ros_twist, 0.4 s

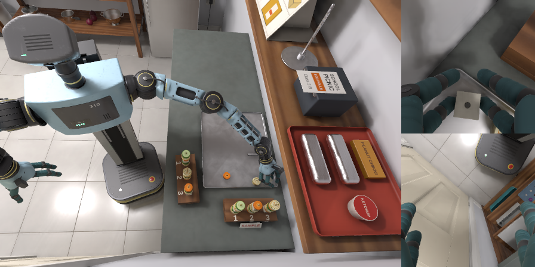R 302 -218 273, 0 0 -100, -39 92 0, 112, tips 19 -66 131, 19 66 131, -19 66 131, -19 -66 131. L 559 694 43, 61 19 -77, 30 -95 0, 18, tips 19 18 130, 19 -17 130, -19 -21 131, -19 20 131. Base. Camera 671 181 1027, -43 24 -87, 36 93 8

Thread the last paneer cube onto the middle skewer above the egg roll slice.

right_twist: {linear: {x: -0.001, y: 0.000, z: 0.000}, angular: {x: 0.00, y: 0.00, z: 0.00}}
right_gripper: {position: 0.112}
right_thumb: {thumb_x: 0.000, thumb_y: 0.000, thumb_z: 0.000}
right_index: {index_x: 0.000, index_y: 0.000, index_z: 0.000}
right_middle: {middle_x: 0.000, middle_y: 0.000, middle_z: 0.000}
right_ring: {ring_x: 0.000, ring_y: 0.000, ring_z: 0.000}
left_twist: {linear: {x: -0.008, y: -0.007, z: 0.224}, angular: {x: 0.01, y: 0.00, z: 0.35}}
left_gripper: {position: 0.018}
left_thumb: {thumb_x: 0.000, thumb_y: 0.000, thumb_z: 0.000}
left_index: {index_x: 0.000, index_y: 0.000, index_z: 0.000}
left_middle: {middle_x: 0.000, middle_y: 0.000, middle_z: 0.000}
left_ring: {ring_x: 0.000, ring_y: 0.000, ring_z: 0.000}
cmd_vel: {linear: {x: 0.000, y: 0.000}, angular: {z: 0.000}}
